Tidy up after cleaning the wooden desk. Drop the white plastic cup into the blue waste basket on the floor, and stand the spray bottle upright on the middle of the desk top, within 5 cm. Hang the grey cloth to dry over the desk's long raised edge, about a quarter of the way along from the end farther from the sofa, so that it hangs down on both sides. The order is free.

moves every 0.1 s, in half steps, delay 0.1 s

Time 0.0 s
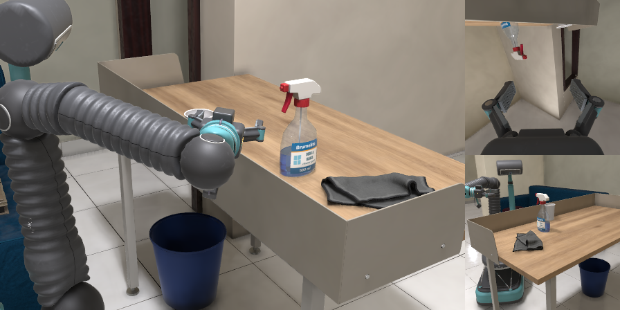C523 R501589487513508599402488514096e410582478

hold
R502500504498498496500
R505498509495496491500
R509498517488492483500
R511496524483488476500
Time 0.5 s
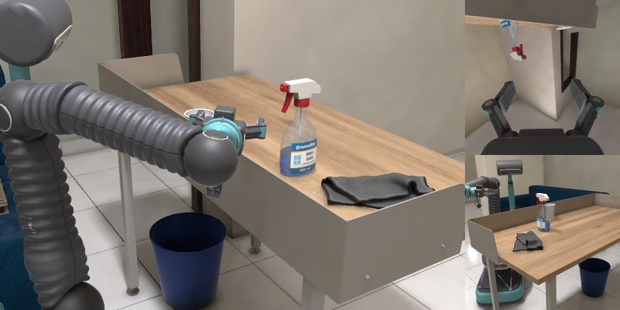C523 R501589488511509599401492512096e410582478

R513496528481486472500
R513496531480486471500
R513496531480486471500
R515496530480484471500
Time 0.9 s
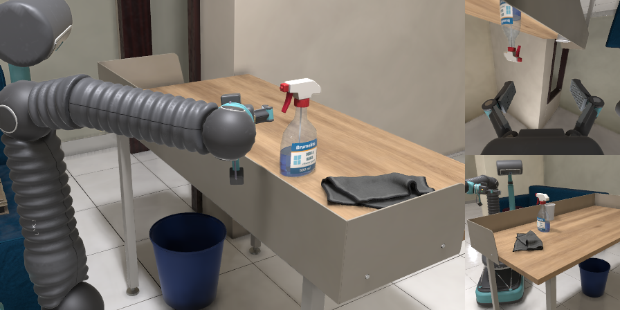C523 R504588495504523597401515501096e412581475

R515496530481486469500
R515496530481486469500
R513494531481486469500
R517496529480486471500
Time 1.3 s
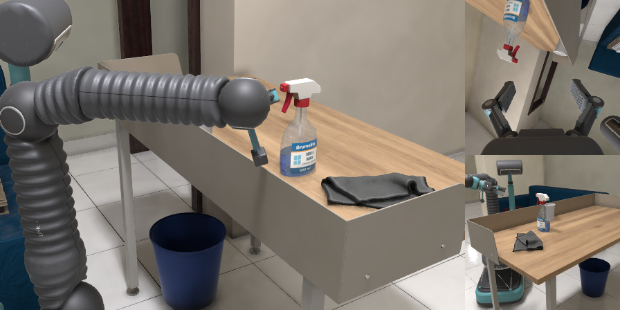C523 R507587501500536593408536486096e415581473

R515496530480486471500
R515496530481484469500
R515496530481484469500
R516496528481486469466
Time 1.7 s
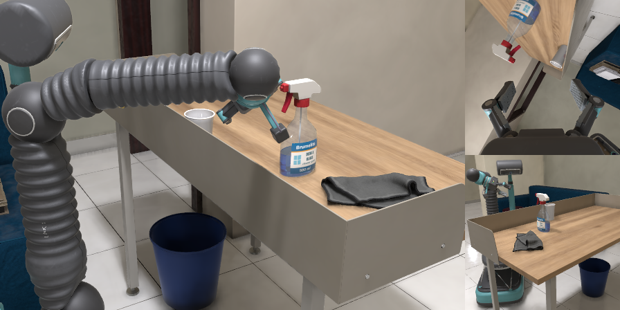C523 R510587507499548588419551472096e418581472

R516496528481486469500
R515496530481486469500
R516496528481486469500
R516494528481484469500
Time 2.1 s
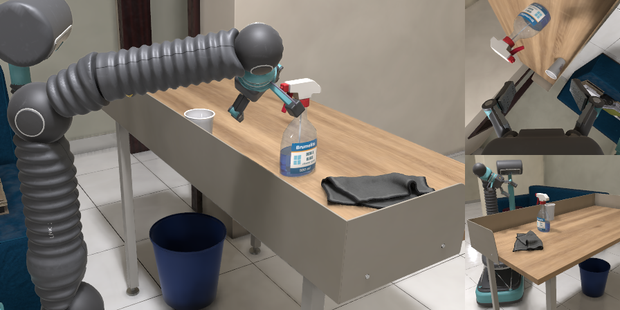C523 R513586513502560580436562455096e420581471

R516494528480484471500
R517494529481486469500
R516496528481486469500
R516496528481484469500
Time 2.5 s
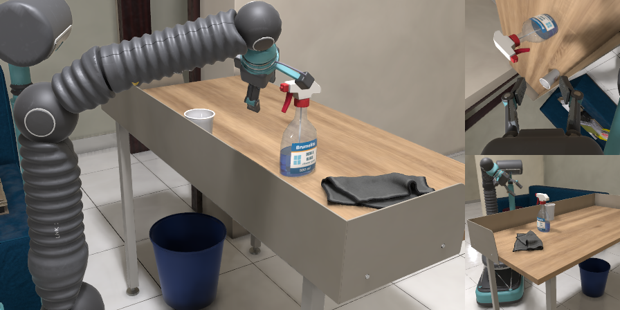C523 R517585520508569572457567440062e423581471

R517494529483484471500
R517494529483486471500
R517494529481486469500
R516492528481484469500
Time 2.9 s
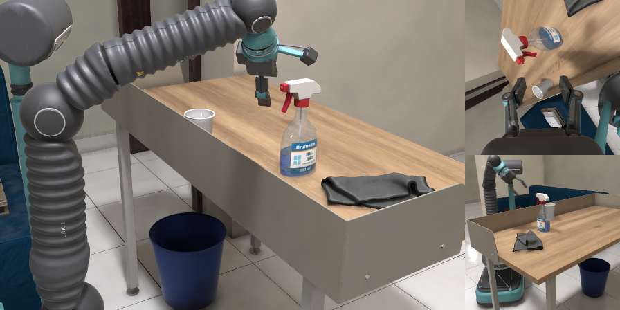C523 R520584526516576563480565427062e425581471

R519492528480484471500
R519492528481484469500
R517494529481484469500
R516492528481486469500
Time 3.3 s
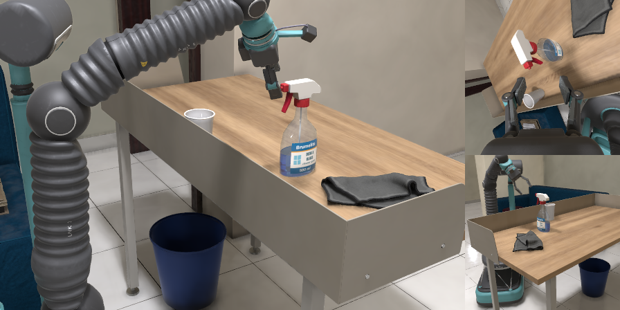C523 R524582533528580553506554416062e427581472

R517492529481486469500
R519492528481484469500
R520492529480484471500
R519490531480484471500
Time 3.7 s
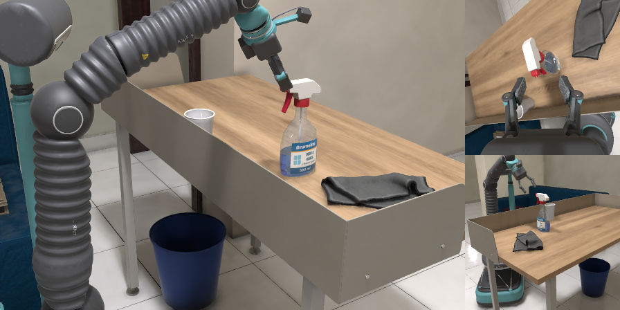C523 R528581539541579546526538411062e429581473

R517490529481484469500
R517490529481484469500
R517490529481486472500
R517490529481486472500
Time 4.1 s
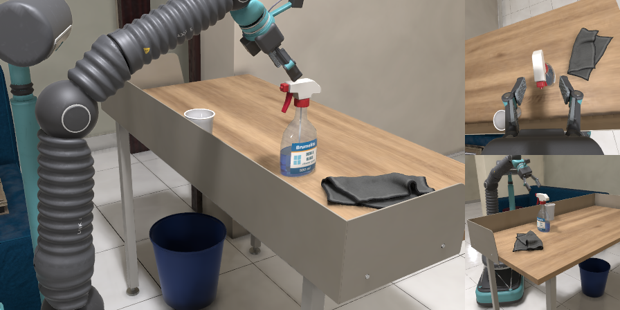C523 R531579545551575541542520411062e430581475

R514490524484488475500
R509492517489490481500
R505496509495494491500
R503498503498498496500
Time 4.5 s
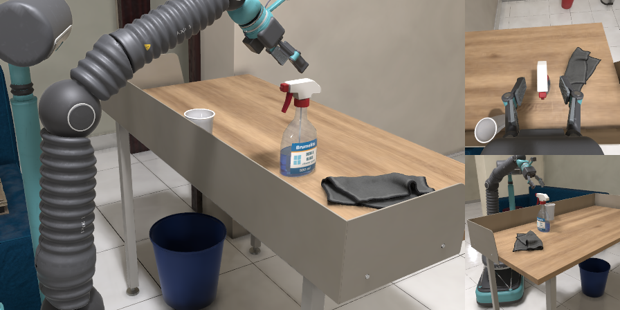C523 R535577551561570538552501415062e431581477

hold
R500500500
hold
R503508503
R509520505
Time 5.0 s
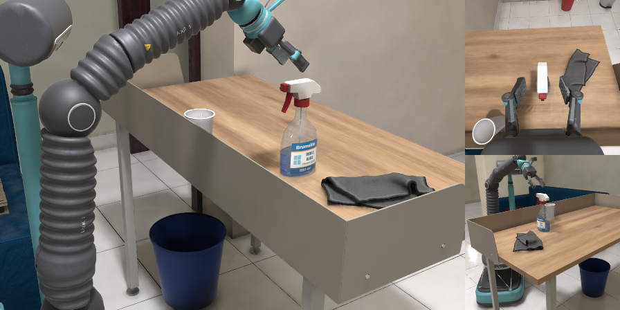C523 R535577551562569538552500415062e431581477

R515536510
R520548513500502500500
R520550513
R517542511
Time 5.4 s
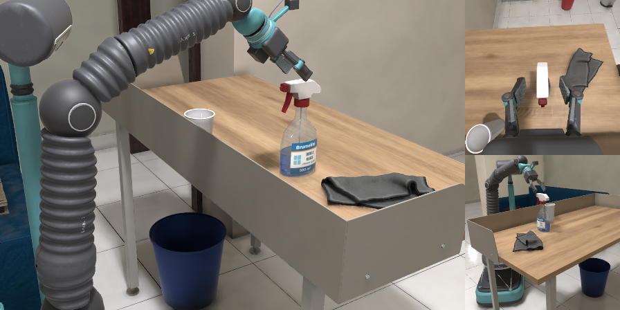C523 R538584553562569537552500414062e431581477

R512534507
R509528505
R505518504
R502506501
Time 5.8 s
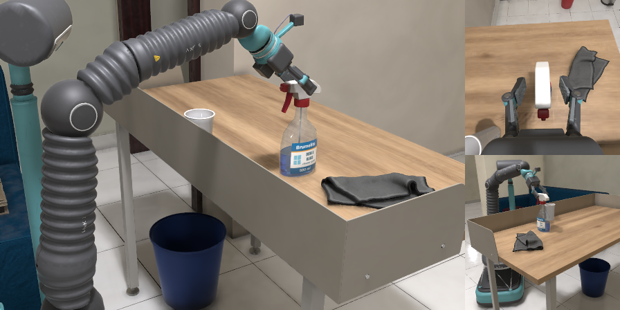C523 R541592555562569537551500414062e432581477

hold
R500500500500500500460
R500500500500500500460
R500500500500500500460
hold
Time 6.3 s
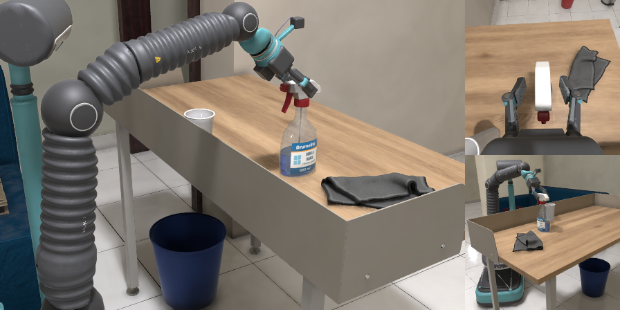C523 R541592555562569537551500414062e432581477

hold
R500500500500500500460
R500500500500500500466
hold
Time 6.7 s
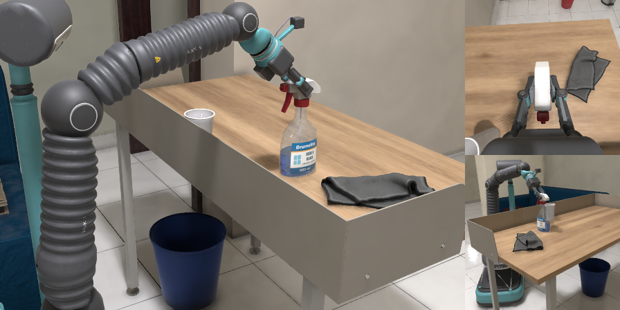C523 R541592555562569537551500414025e432581477

hold
hold
hold
hold
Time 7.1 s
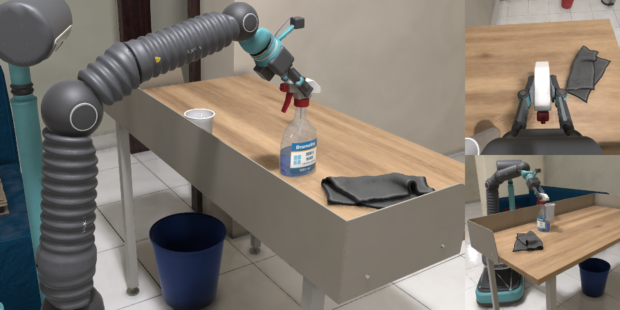C523 R541592555562569537551500414024e432581477

R500482503
R498466512
R497460533500496500500
R493466556500492500500
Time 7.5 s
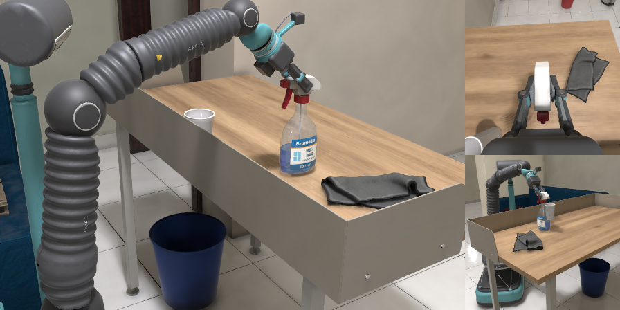C523 R541590556562570537551500414024e433581479

R492482581501490498500
R489494597501488498500
R490500605501486498500
R490500605501484498500
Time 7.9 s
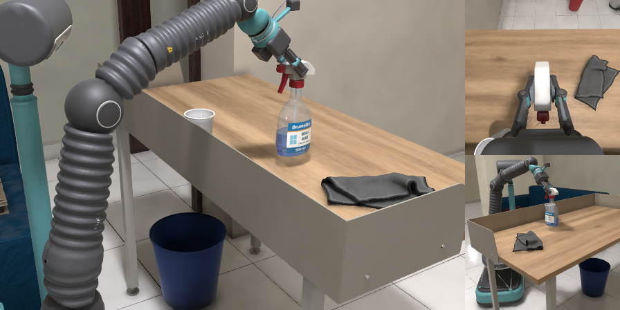C523 R539585569559570540556500417024e441583487

R490500602503484500500
R490500602502484501500
R490500602500486500500
R491502601501486498500
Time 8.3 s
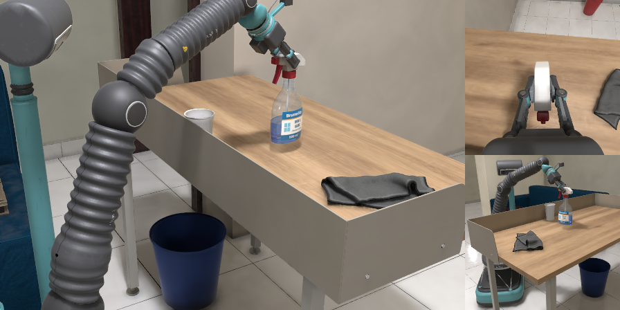C523 R536586594554570547566500425024e449589501

R491506585501488498500
R493514566501490498500
R496520540
R498524519
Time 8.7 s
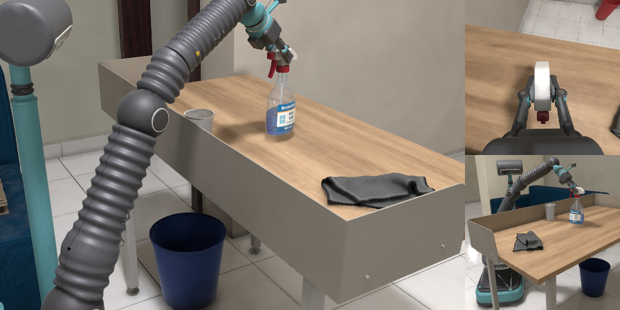C523 R534588613550570552572500431024e457597516

R499518502
R500516497
hold
hold
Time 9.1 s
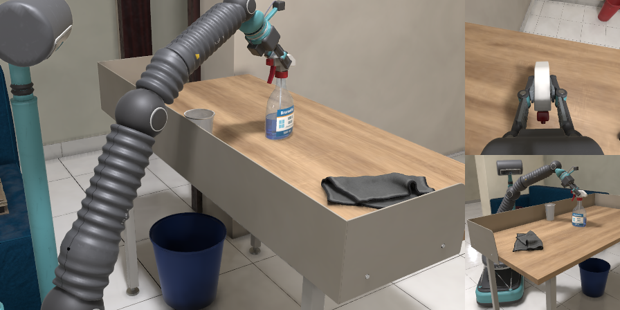C523 R534592615550569552573500431024e455596515

R500502500
hold
R500502500500500500535
hold
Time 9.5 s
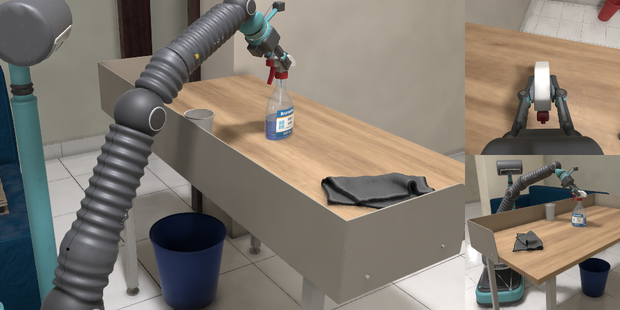C523 R534592615550569552573500431024e455596515

hold
hold
hold
hold
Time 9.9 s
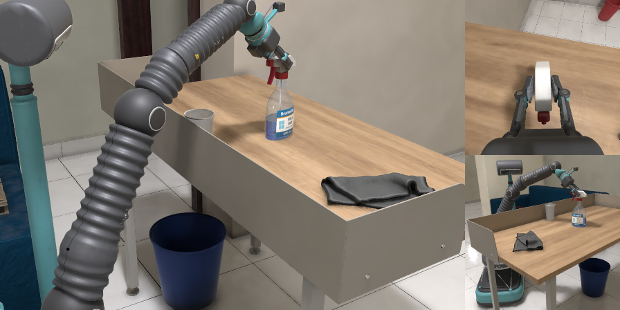C523 R534593615550569552573500431040e455596515

hold
hold
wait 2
R493482492
R487464484
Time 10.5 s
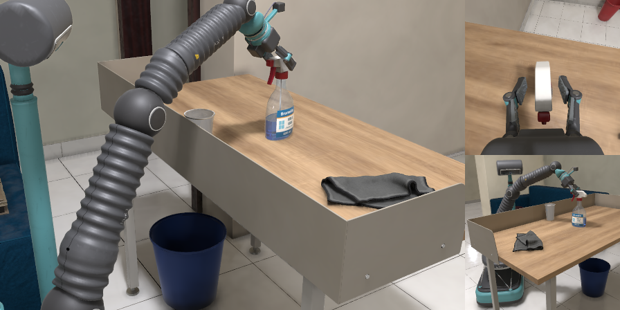C523 R534593615550569552573500431059e455596515

R481444467499500502500
R481438447497502503500
R494452421498504506500
R509480405495506509500
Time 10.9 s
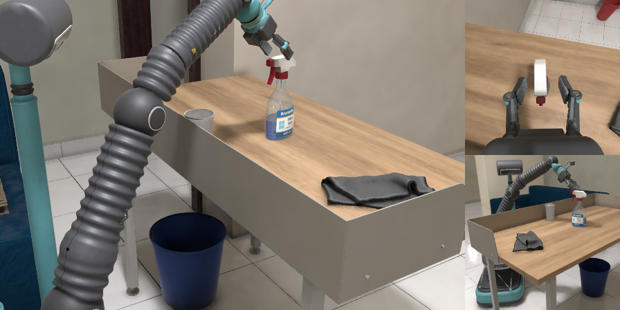C523 R531584610549570552572500431059e455595513

R520508398493506512500
R526524400490506512500
R529534403490508512500
R529540406490508512500
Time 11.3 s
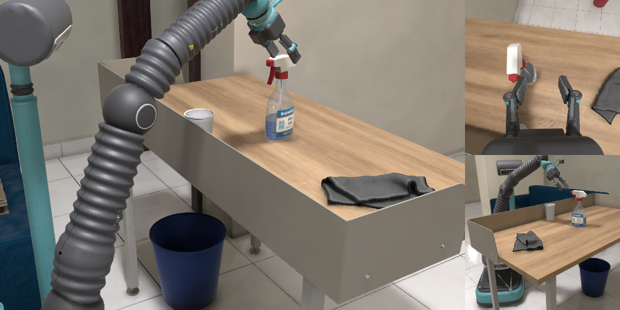C523 R535582588546576546569502428059e452589501

R529542406491506511500
R531546407490506510500
R530548408490506510500
R531550410490508510500
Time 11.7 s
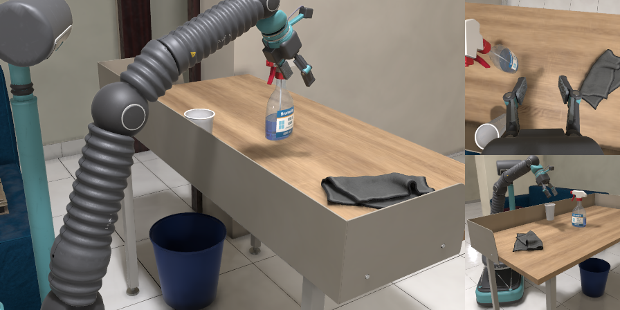C523 R542592568542582539565503424059e449586491

R528550410490508510500
R528550410490506510500
R528550410491506511500
R528552410491506511500
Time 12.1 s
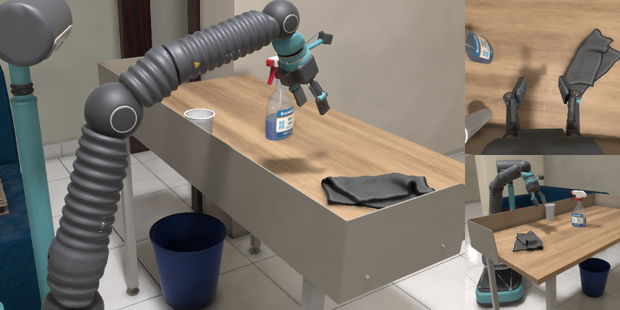C523 R548602549537587531562502421059e448585485

R527552412491506508500
R527552412491506508500
R525550415491508508500
R524548422491506508500
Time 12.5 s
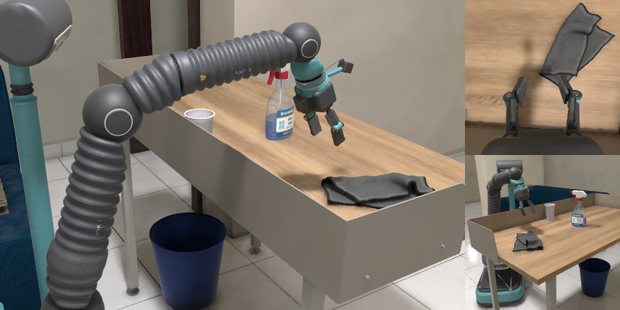C523 R555613530532591525558501419059e449584481

R518536440493504505500
R513524459496504505500
R505510478
hold
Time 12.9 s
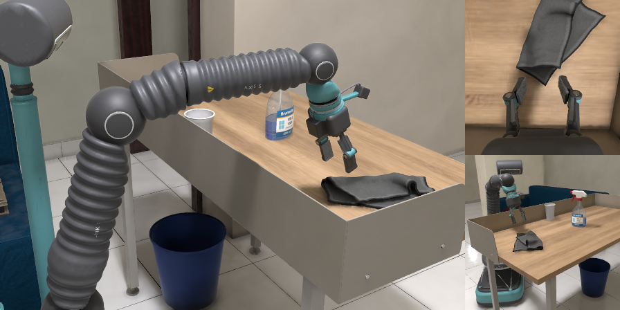C523 R559622517529594520555501417059e451585479

hold
hold
R496520502
R495544503500498500500
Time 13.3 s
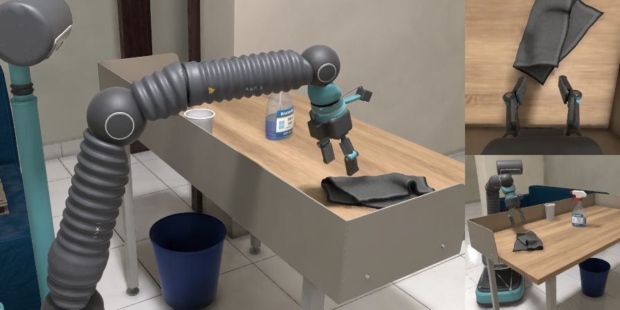C523 R559622516528594519555501416059e451585479

R495564503
R495570503500498500500
R495558503
R496540502
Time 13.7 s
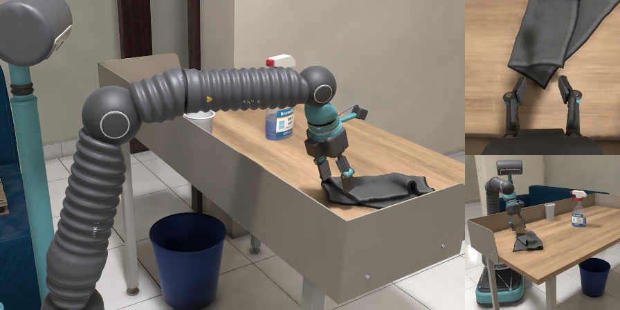C523 R558634516528594520556500417059e449584478

R498530499
R498524499500500500484
hold
R500500500500500500468
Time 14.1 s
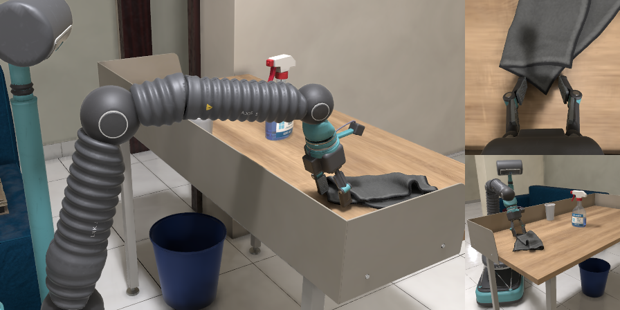C523 R557641517528594520556500417059e448584478

hold
R500498500
R500498500500500500490
R500498500500500500490
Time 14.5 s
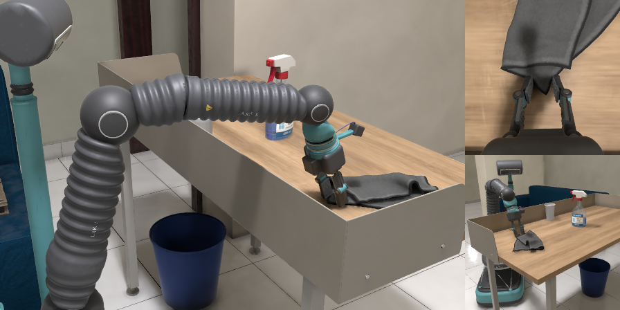C523 R557642517528594520556500417027e448584478

R500498500500500500490
R500498500500500500490
R500500500500500500490
R500500500500500500490
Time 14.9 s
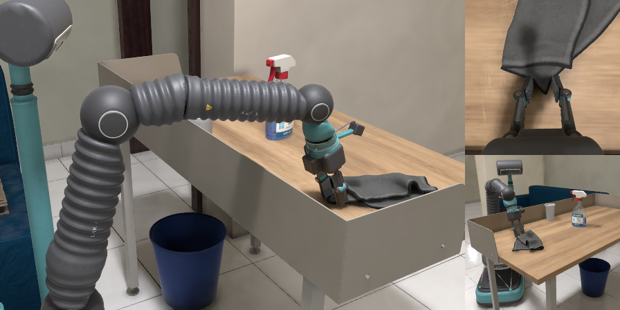C523 R557641517528594520556500417035e448584478

R500500500500500500490
R500500500500500500490
R500500500500500500490
hold
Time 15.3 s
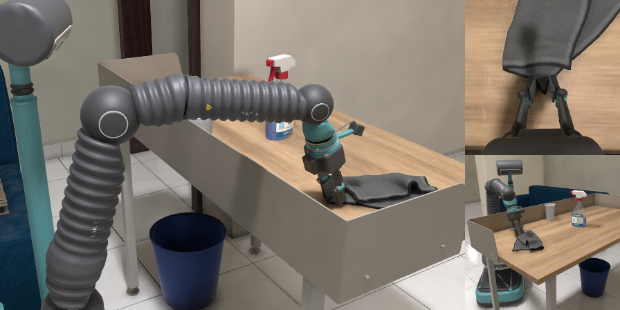C523 R557641517528594520556500417025e448584478

hold
R498500499500500500497
hold
hold
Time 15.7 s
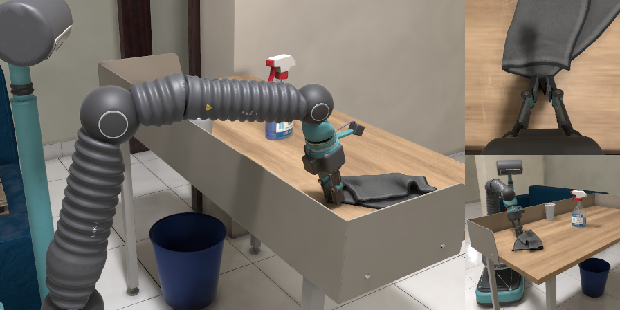C523 R557641517528594520556500417015e448584478

hold
hold
R500500500500500500494
R500498500500500500494
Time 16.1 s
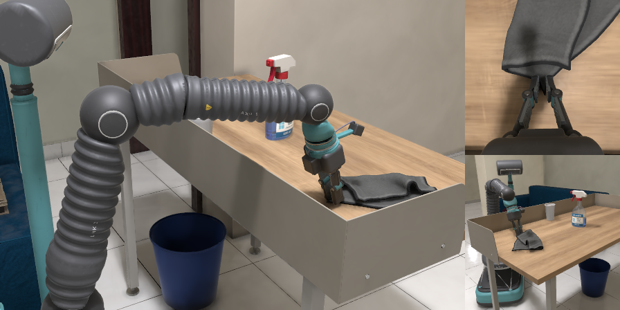C523 R557641517528594520556500417010e448584478

hold
hold
hold
R501500498500500500490
hold
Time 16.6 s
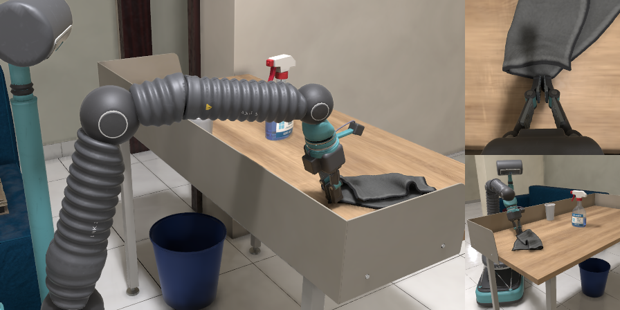C523 R557641517528594520556500417005e448584478

R500500500
hold
hold
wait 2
R499480504
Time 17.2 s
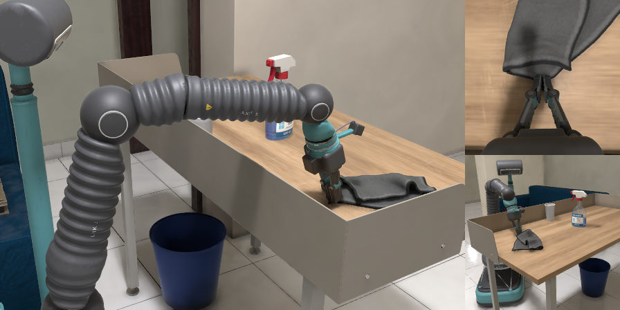C523 R557641517528594520556500417004e448584478

R497456507
R490430512
R483412515500502500500
R472402513501504498500
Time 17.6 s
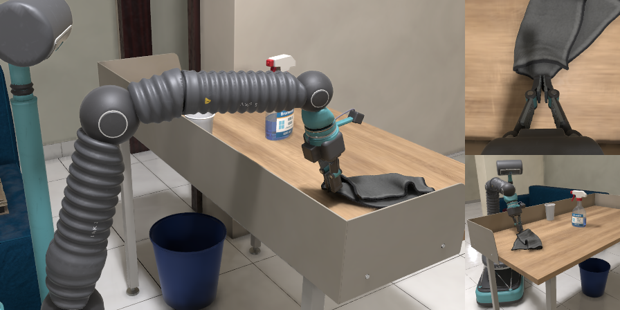C523 R557635518528594519556500417004e448584478

R461402510501504498500
R449404506501506498500
R441408504500506500500
R434412499500506500500
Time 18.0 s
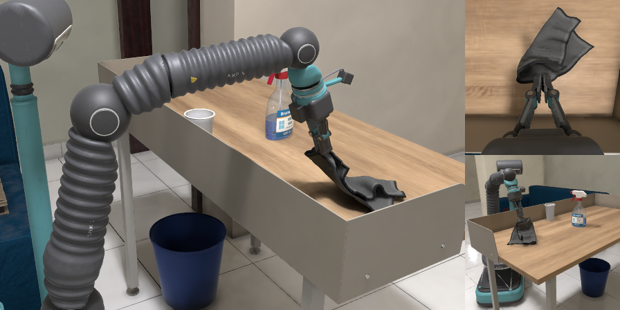C523 R549612520530593519554500416004e443583478

R431420493500506500500
R419432486501504498500
R411448477501504498500
R405470465500506500500
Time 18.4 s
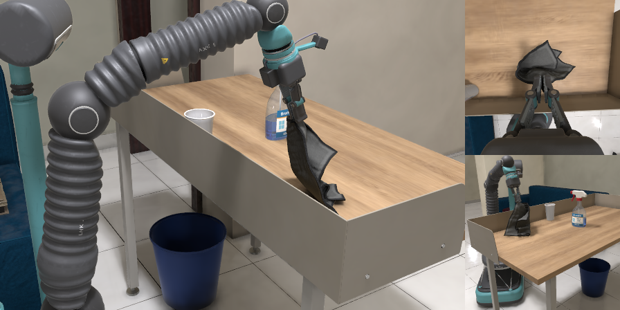C523 R536596519531593518551500414004e434581475

R403490458
R403506455502504501500
R405520455
R416538458500502500500
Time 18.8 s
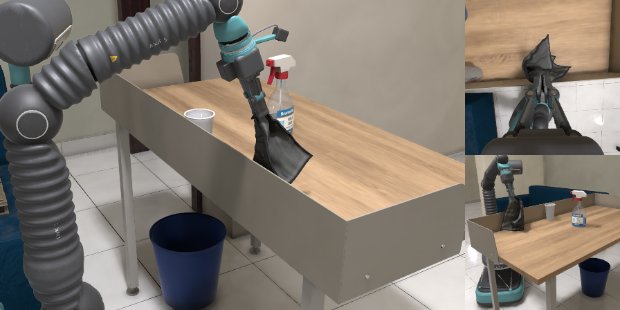C523 R513592510533593518548500412004e414581467

R431552465
R453566478499502502500
R476574488
R494580498
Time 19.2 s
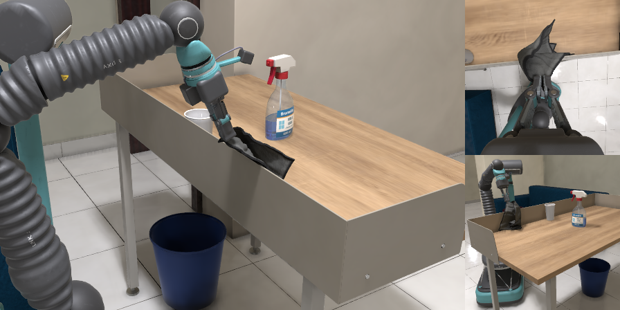C523 R498602503533593518547500412004e395585460

R505580504
R511578506
R512578507
R514578508
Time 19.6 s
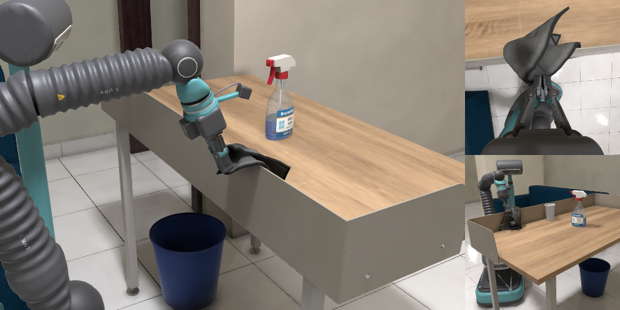C523 R498619503533593517547500412004e391586458

R514576508
R511564506
R507546503
R503524503
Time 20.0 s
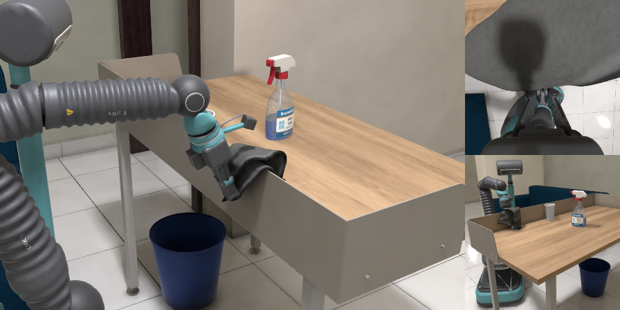C523 R501635505533593517547500412004e392586458

hold
hold
hold
hold
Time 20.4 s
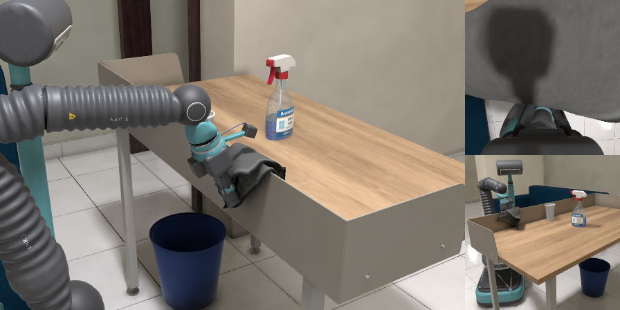C523 R501638505533593517547500412004e393586458

hold
hold
hold
hold
